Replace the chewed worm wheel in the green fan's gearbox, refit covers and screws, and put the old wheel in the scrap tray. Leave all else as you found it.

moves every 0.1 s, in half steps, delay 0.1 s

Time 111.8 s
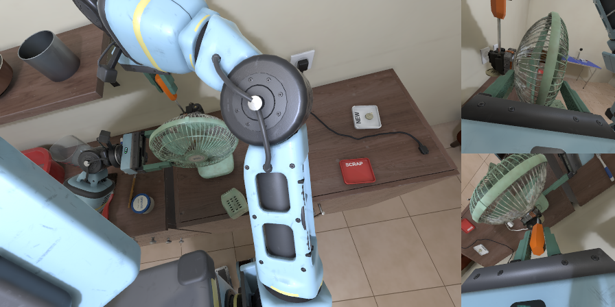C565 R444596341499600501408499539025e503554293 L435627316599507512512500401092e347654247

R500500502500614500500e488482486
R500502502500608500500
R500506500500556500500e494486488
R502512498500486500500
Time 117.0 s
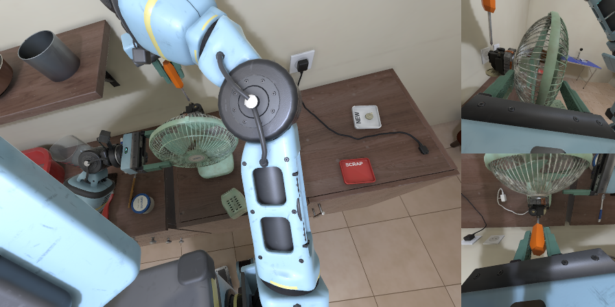C565 R449595349500600501403500476025e501558296 L435627316599507512512500401092e347654247

R500502500500612502500
R500500500502610500500
R500502500502610500500e494486492
R500504500500612502500
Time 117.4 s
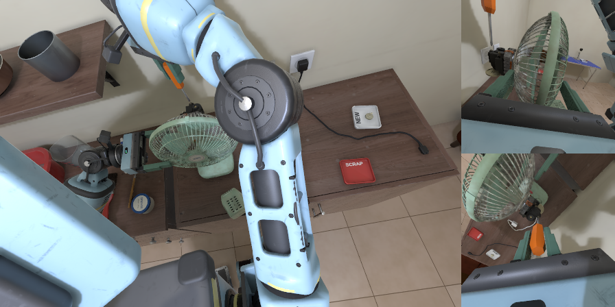C565 R449595349500600501418499557025e500557294 L435627316599507512512500401092e347654247

R500502500500612502500e494486490
R500504502500604500500
R498500502502564500500
R500500500500524500500
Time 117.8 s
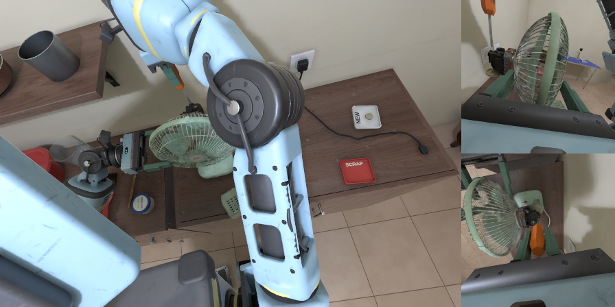C565 R449596349500600500486500599025e499554292 L435627316599507512512500401092e347654247

R502500500500504500500
hold
R500500500
hold
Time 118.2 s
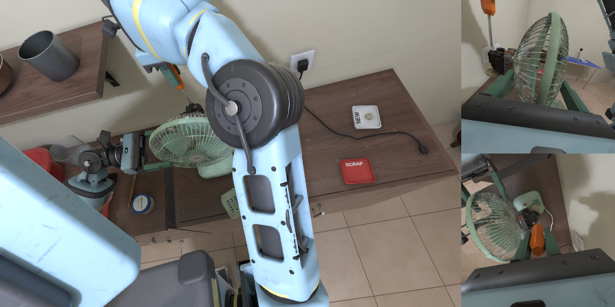C565 R449596349500600501496499600025e499554292 L435627316599507512512500401092e347654247

R498500500
R498504500
R496508500
R498508500e504508506
R498506500e506510508
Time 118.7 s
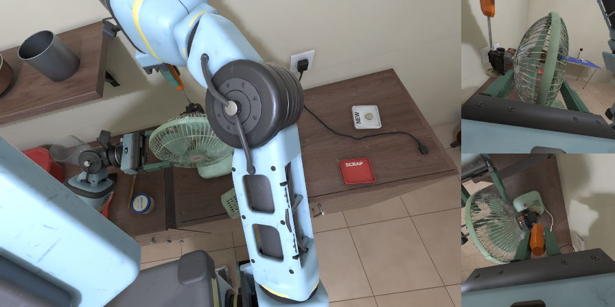C565 R448597349500600501496499600025e499554293 L435627316599507512512500401092e347654247

R502504502
R502504500
R500506500
hold
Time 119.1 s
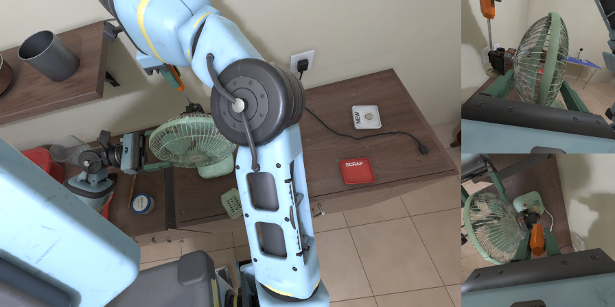C565 R448598349500600501496499600025e500555294 L435627316599507512512500401092e347654247

hold
R500502502
R502500502
hold
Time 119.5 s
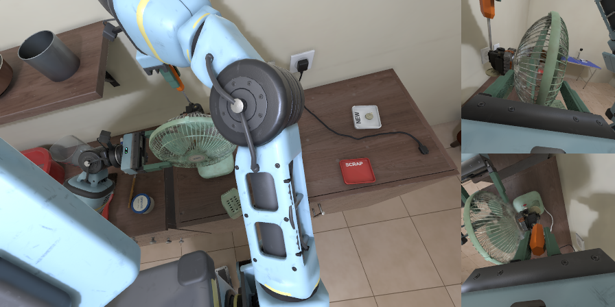C565 R448598349500600501496499600025e500555294 L435627316599507512512500401092e347654247

hold
R502502500
R502504500
hold
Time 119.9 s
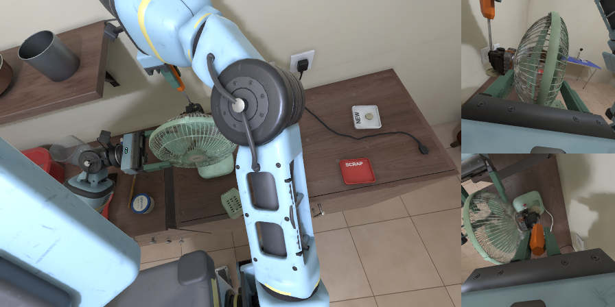C565 R448598350500600501496499600025e500555294 L435627316599507512512500401092e347654247

hold
R500508498500478500500
R500512496500450500500
R500514496498420498500
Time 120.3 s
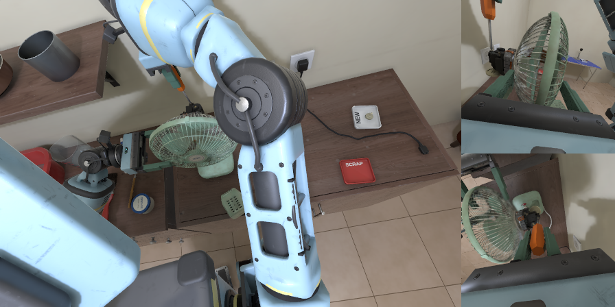C565 R448598349499600502484498599025e501555294 L435627316599507512512500401092e347654247

R500514498496394496500e504516508
R502514498496382496500e502516512
R502514498496380498500e504518514
R502514500494380498500e502520512
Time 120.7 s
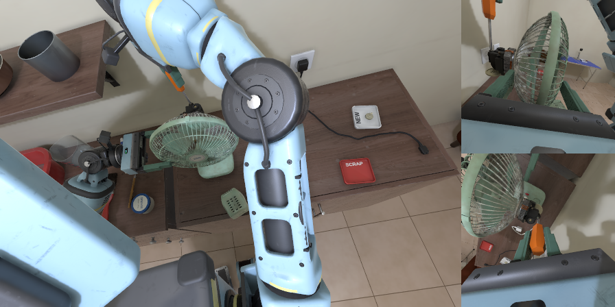C565 R448598349499600503419498559025e503557295 L435627316599507512512500401092e347654247

R502514500496380496500e500518512
R502514500496380496500e502520512
R502514500496380496500e502522512
R502514500496380496500e500518510
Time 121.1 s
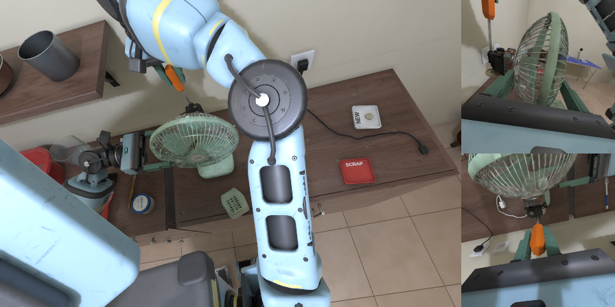C565 R448598349499600502403500474025e504560297 L435627315599507512512500401092e347654247

R502514500496380496500e500516508
R502514500496380496500e500516508
R502514500496380496500e500516508
R502514500496380496500e498518510
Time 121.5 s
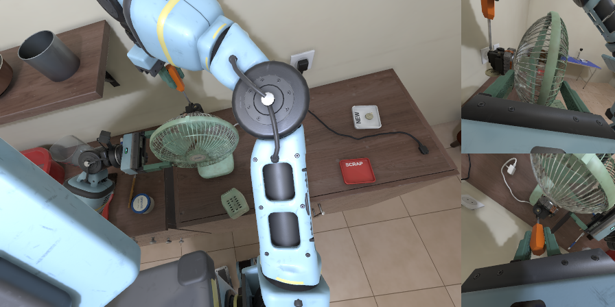C565 R448598349499600502460502408025e504563298 L435627315599507512512500401092e347654247

R500514500496380496500e496518510
R500514500496380496500e498518508
R500514500496380496500e496516508
R500514500496380498500e498514508
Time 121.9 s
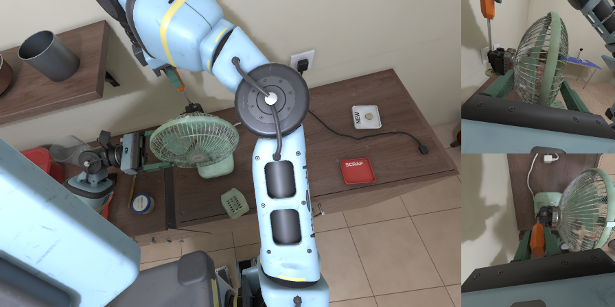C565 R448598349499600502546502411025e504565300 L435627315599507512512500401092e347654247

R500514500496380498500e500512506
R500514500496380496500
R500514498496380496500
R500514498496380496500
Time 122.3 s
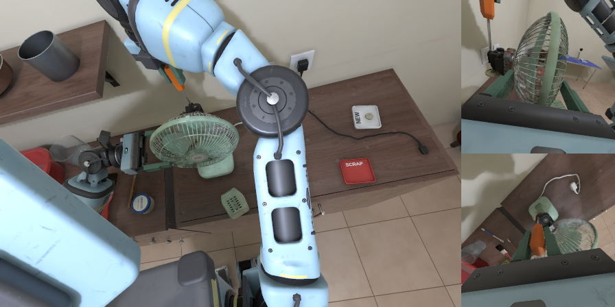C565 R448598349499600503600501492025e504568301 L435627316599507512512500401092e347654247

R500514498496388498500e500508504
R500514498494430498500e496504502
hold
R500514498496494498500
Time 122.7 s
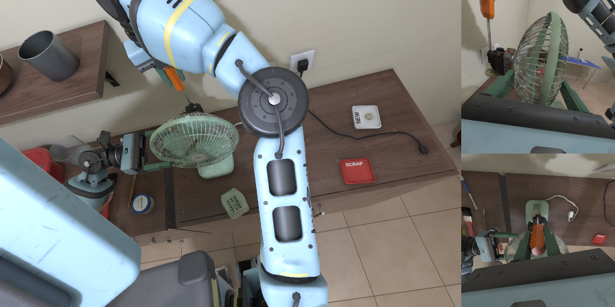C565 R448598349499600503590500543025e504569301 L435627315599507512512500401092e347655247

hold
hold
R500506504494522498500
R498500506494550500500
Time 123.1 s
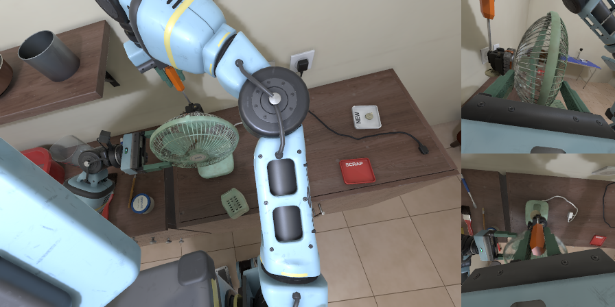C565 R448598349499600503591500542025e504569301 L435627315599507512512500401092e347654247

R498500506498580500500
R498500502502604500500e498492496
R500500502502614500500
R500500502502616500500e504492494
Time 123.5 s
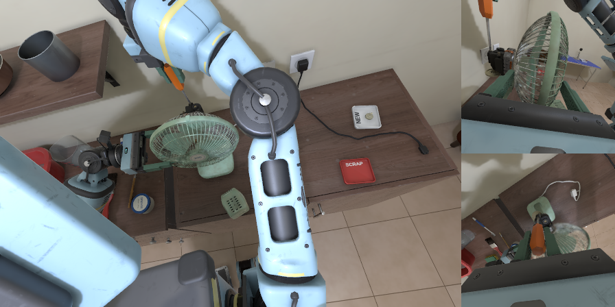C565 R448598350500600500597500477025e501568301 L435627316599507512512500401092e347654247

R500500502502616502500
R500500502502616500500e502490494
R502502502502616500500
R500502500500616500500
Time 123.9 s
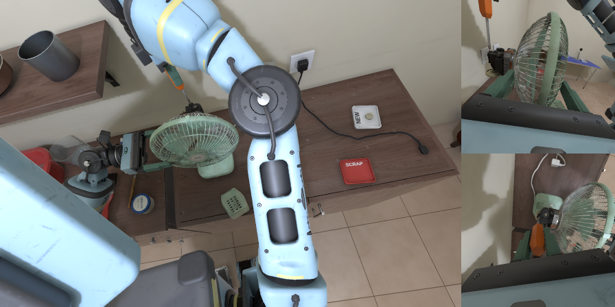C565 R448598350500600501544501410025e501566300 L435627316599507512512500401092e347654247

R500502500500616502500e500490496
R500502500500616502500
R502502500502616500500
R502502500500616500500e500488494
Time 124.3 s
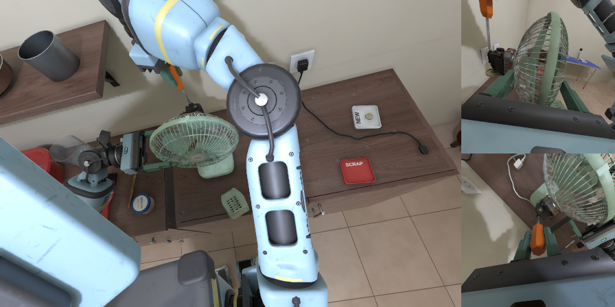C565 R448598350500600501459501409025e502564299 L435627316599507512512500401092e347654247

R500502500500616502500
R498502500500616500500
R500502500500616500500e496488492
R500502500502616500500
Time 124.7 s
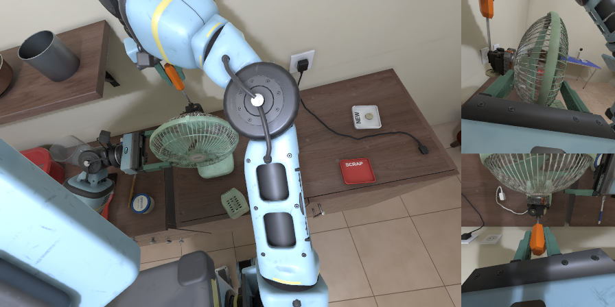C565 R448598350500600500404500474025e501562298 L435627316599507512512500401092e347654247

R500502500502616500500
R500502500500616502500e498488494
R500500502500616502500
R500500502502616500500
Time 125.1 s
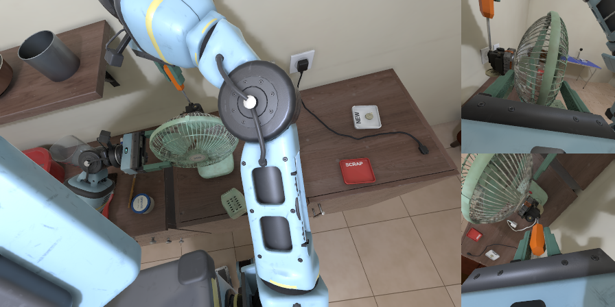C565 R448598350500600500418500558025e501560296 L435627316599507512512500401092e347654247

R500500502502616500500e496486490
R498502500502604502500
R500506498502544500500
R500514498500476500500
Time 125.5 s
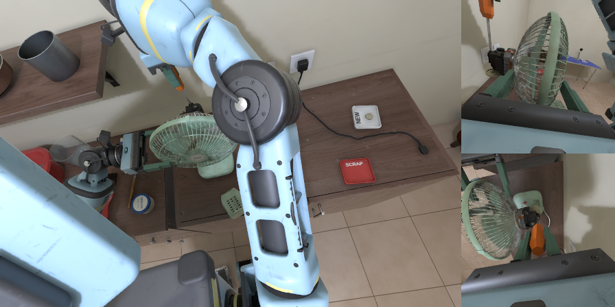C565 R448598350500600501482499598025e500557295 L435627316599507512512500401092e347654247

R500514498500426500500e510508508
R500514498498396498500e508512508
R502512500496386498500e506516510
R502512500496384498500e506518512
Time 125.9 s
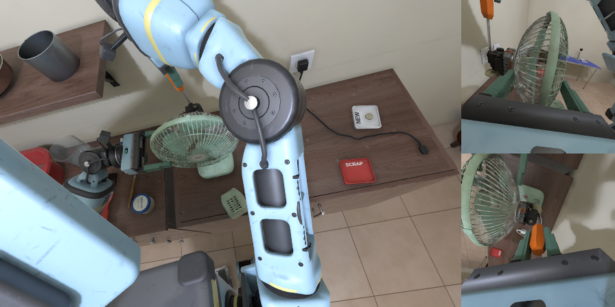C565 R448598349499600502424498565025e502558296 L435627315599507512512500401092e347654247

R502512500496382498500e506518510
R502512500498382498500e502516512
R502512500496384496500e502520510
R502512500496384496500e500518510
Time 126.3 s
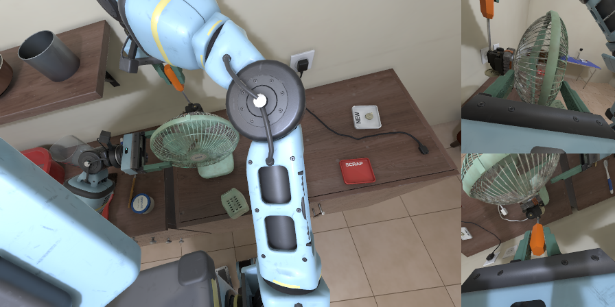C565 R448598349499600502400499495025e503560297 L435627315599507512512500401092e347655247

R502512502496382496500e500516508
R502512500496382498500e500516510
R502512500498384498500e504516510
R502512502498384498500e500514510
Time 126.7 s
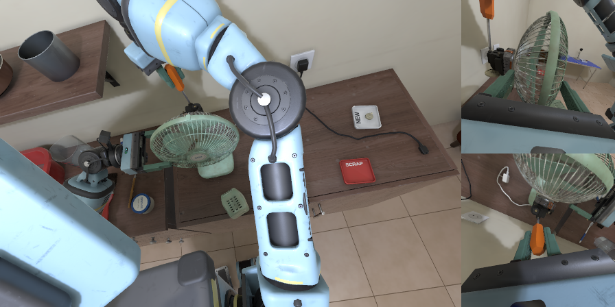C565 R448598349499600502439501421025e503563298 L435627316599507512512500401092e347654247

R502512502496382496500e498514506
R500512502498382496500e498516508
R500512500498384496500e496516510
R500512502496384498500e498518508
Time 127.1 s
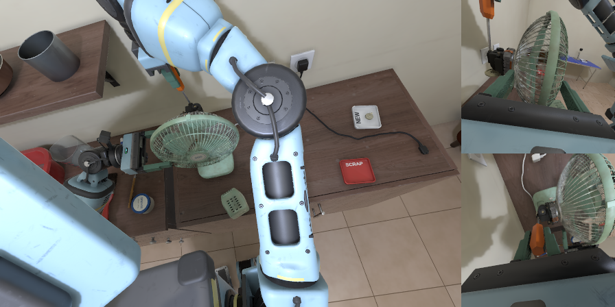C565 R448598350499600502521502402025e503565299 L435627315599507512512500401092e347654247

R502512502496384498500e498514508
R500512500498384498500e502512506
R500512500498382498500e500510506
R500512500496382498500e496514508
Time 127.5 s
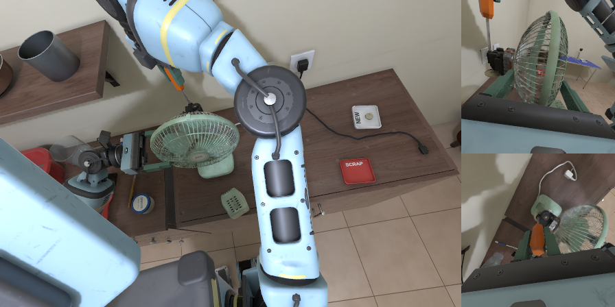C565 R448598350499600502593502462025e503567300 L435627315599507512512500401092e347654247

R500512500496384496500e496514506
R500512500498392498500e498512508
R502512500496430498500e500510504
hold
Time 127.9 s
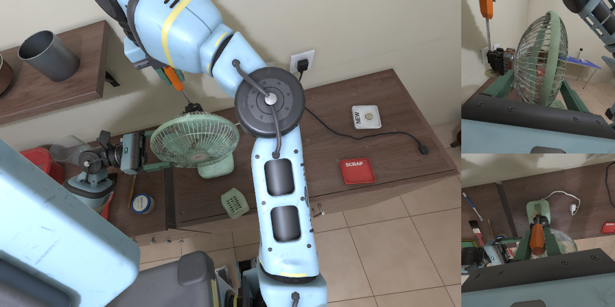C565 R448598350499600502595500532025e503569301 L435627315599507512512500401092e347654247

hold
hold
R500506502498520500500
R498500504498548500500
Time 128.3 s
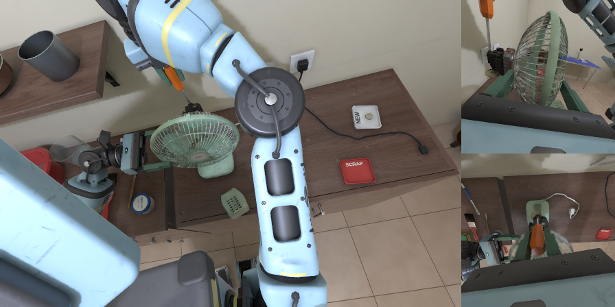C565 R448598350499600502595500531025e503569301 L435627316599507512512500401092e347654247

R498500506498578500500
R500500504500602500500e494490496
R500500502502612502500
R502500502504614502500
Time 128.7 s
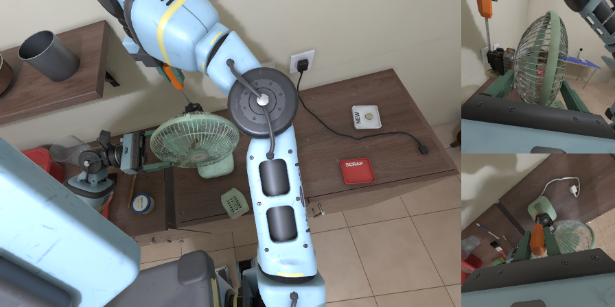C565 R448598350500600500595500468025e500568301 L435627316599507512512500401092e347654247

R500500502502614502500e502492498
R500500502502616500500
R500500502502616500500e502490494
R502502500502614502500
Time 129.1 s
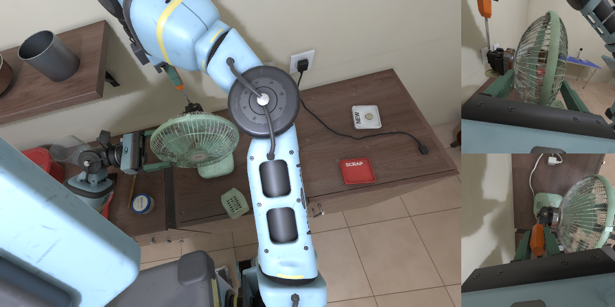C565 R448598350500600501536501407025e501566300 L435627316599507512512500401092e347654247

R502500500500614502500e500490496
R500500500500614502500
R500500500500614500500
R500502500500616500500e498490494
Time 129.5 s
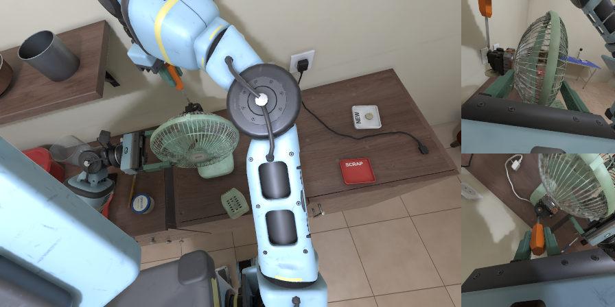C565 R448597350500600501452501412025e502564299 L435627316599507512512500401092e347654247

R500502500500616502500
R500500500500614502500e498488494
R500500500500614502500
R500500500500616500500
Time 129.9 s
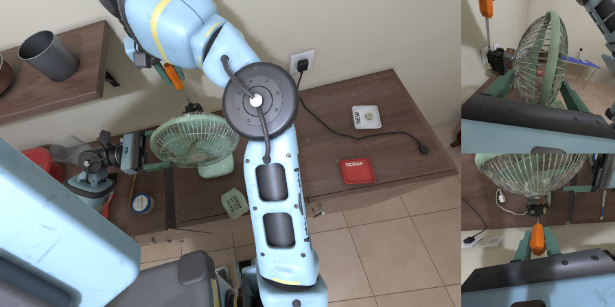C565 R448598350500600501402500480025e501562298 L435627316599507512512500401092e347654247

R500500500500616500500e496486492
R500500500502614502500
R498500500502614502500
R500502502500614500500e492490492
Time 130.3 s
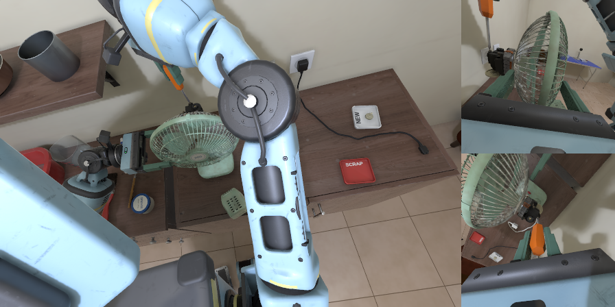C565 R448597350500600501422499562025e501560296 L435627316599507512512500401092e347654247

R500500502500614500500
R498500500502604500500
R500508498502544500500
R502512496500474500500e510500500
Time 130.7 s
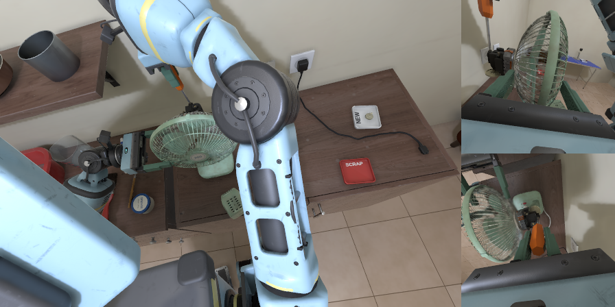C565 R448598350500600501487499599025e499558295 L435627316599507512512500401092e347654247

R502512498498426500500e510506504
R500512498498398498500e506514510
R500512500496386498500e504518510
R502512500496384498500e506518510
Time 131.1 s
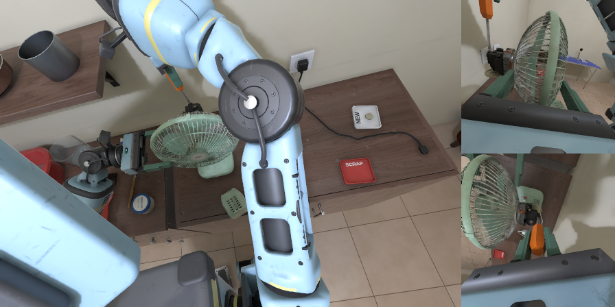C565 R448598349499600502435498576025e501558296 L435627315599507512512500401092e347654247

R502512500496382498500e504516510
R502512500496382498500e502516510
R502512500496384496500
R502512500498384496500
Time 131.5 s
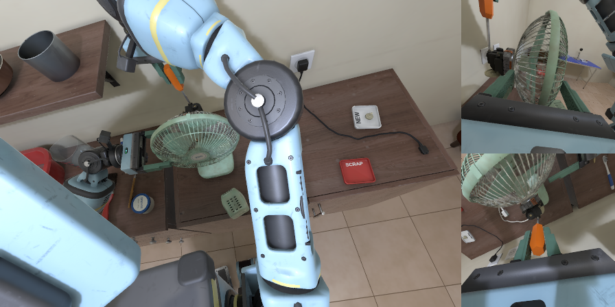C565 R448598350499600502400499500025e502561297 L435627316599507512512500401092e347654247

R502512500496382498500
R502512502496382498500e500514508
R502512502496384498500e498510506
R502512500498384496500e500514508
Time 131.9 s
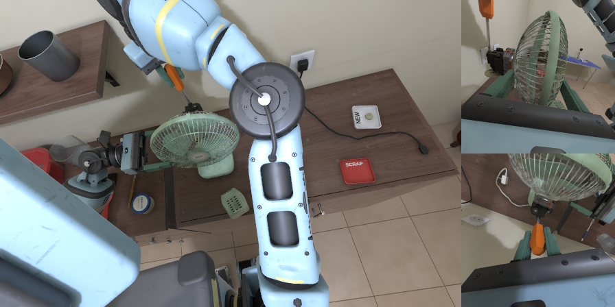C565 R448598350499600502435501424025e503564299 L435627316599507512512500401092e347654247

R500512500498384496500e502516506
R502512502496384498500e498514508
R502512502496382498500e498514508
R500512500498382498500e500514508
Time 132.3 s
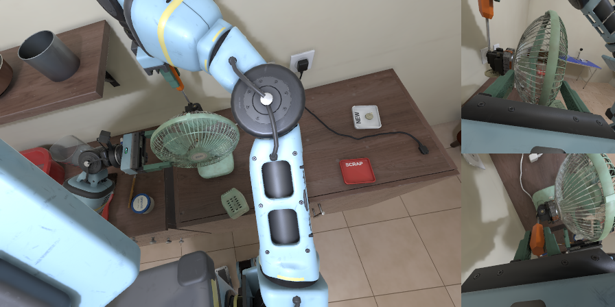C565 R448598350499600502516502401025e503565300 L435627316599507512512500401092e347654247

R500512500498384496500e498514506
R500512500496384496500e496514506
R500512500496384498500e500514506
R500512500496384498500e500514506
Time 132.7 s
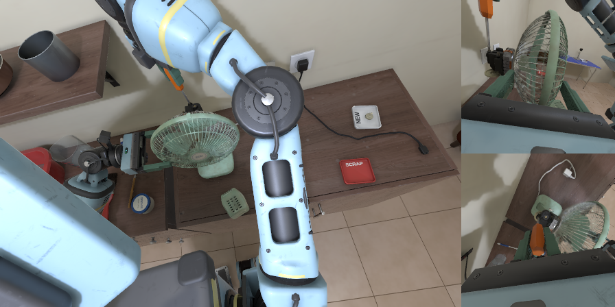C565 R448598350500600502590501457025e502567300 L435627316599507512512500401093e347654247

R500512500496382498500e498514506
R500512500496390498500e498512506
R500512500496432498500
R500512500496474498500
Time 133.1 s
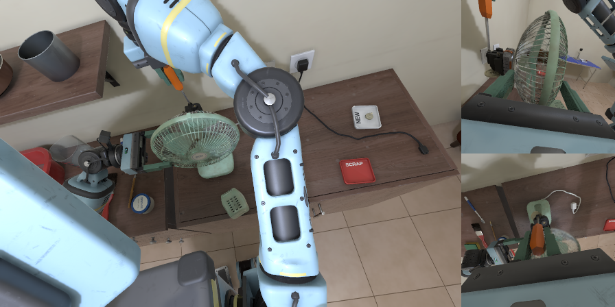C565 R448598350499600502597500524025e502569301 L435627315599507512512500401092e347654247

hold
hold
R500506502498522500500
R498500504498548500500
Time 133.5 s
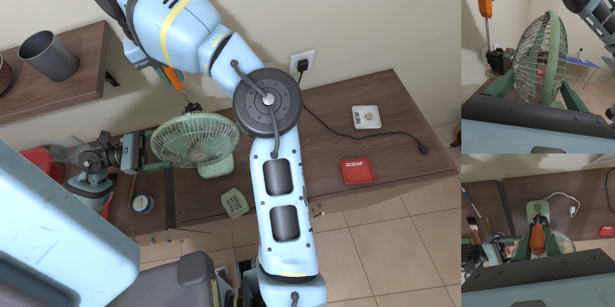C565 R447598350500600502596500526025e502569301 L435627315599507512512500401092e347654247

R500500504498578502500
R500500504500600502500e498494498
R500500502502610502500
R500500502502614500500e500486494
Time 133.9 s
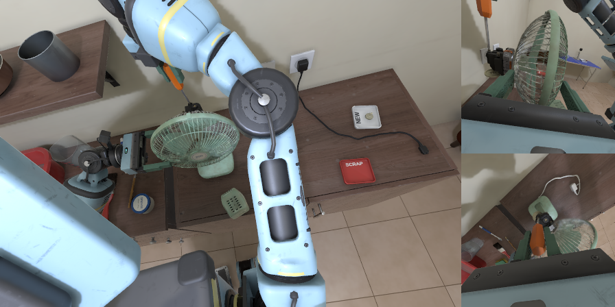C565 R448598350500600500593500464025e500569301 L435627316599507512512500401092e347654247

R500500502502614500500
R500500502502614500500
R500502502502614502500
R502502502502614502500e502490498
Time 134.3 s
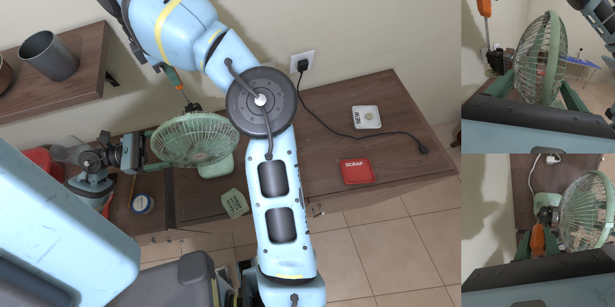C565 R447597350500600501533500406025e500567300 L435627316599507512512500401092e347654247

R502502502502614502500
R500500500502614500500
R500500502502614500500e498490496
R500500502502614500500
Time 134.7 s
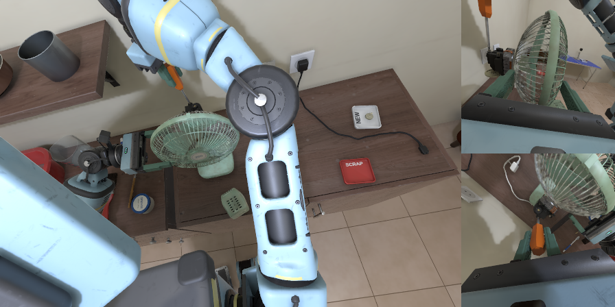C565 R448598350500600501449500414025e501565299 L435627316599507512512500401092e347654247

R500500500502614502500e500486496
R500502498500614502500
R500502500500614502500e498488494
R500502502500614500500
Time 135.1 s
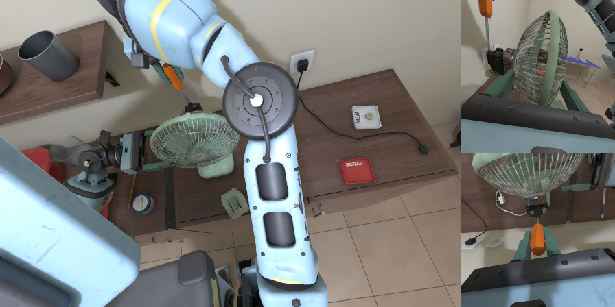C565 R448598350499600501400500494025e501562298 L435627316599507512512500401092e347654247

R500500502502612500500
R498500500502612500500e498486492
R500500500502614502500
R500500502502614502500
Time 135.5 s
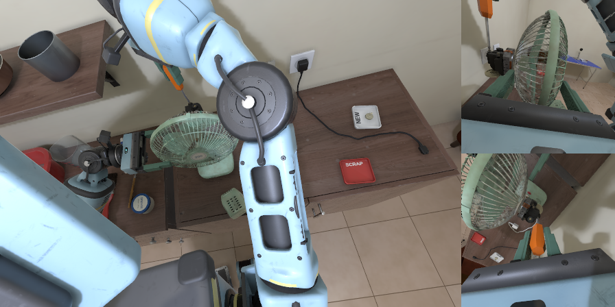C565 R447598350500600501423500564025e500560297 L435627316599507512512500401092e347654247

R500500502500614500500e492490492
R498500502502602500500
R498506498502542500500
R500514496500476500500
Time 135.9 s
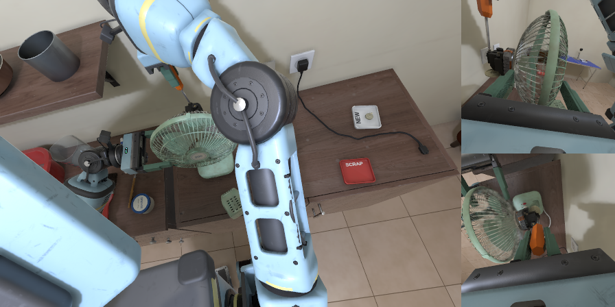C565 R447598350500600501488499599025e499558295 L435627316599507512512500401092e347654247

R500514498500426500500e512508506
R502514498498396498500e508512510
R502512500496386498500e504514510
R502512500496384498500e502516512
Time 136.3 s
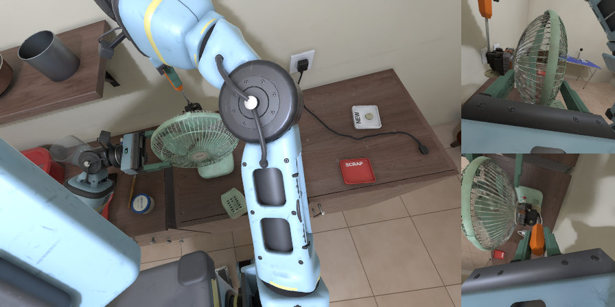C565 R447598350500600503435497576025e501559296 L435627316599507512512500401092e347654247

R502512500496384496500e502520512
R502512500496384496500e502518510
R502512500496382498500e502518512
R502512500496382498500e500516510
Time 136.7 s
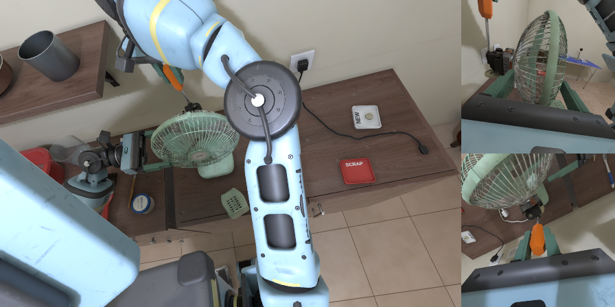C565 R447598350499600502400499501025e502561297 L435627316599507512512500401092e347654247

R502512500496384496500e500514506
R502512500496384496500e498518510
R502512500496384496500e500518508
R502512500496384498500e500514508
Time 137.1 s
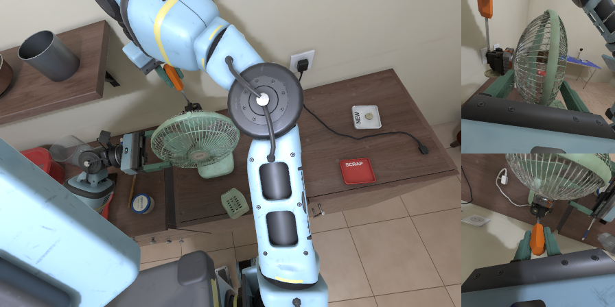C565 R447598350499600502434501425025e502564299 L435627316599507512512500401092e347654247

R502512500496382498500e500514508
R502512500496382496500e498516508
R500512500496384496500e496514506
R500512500496384496500e496514506
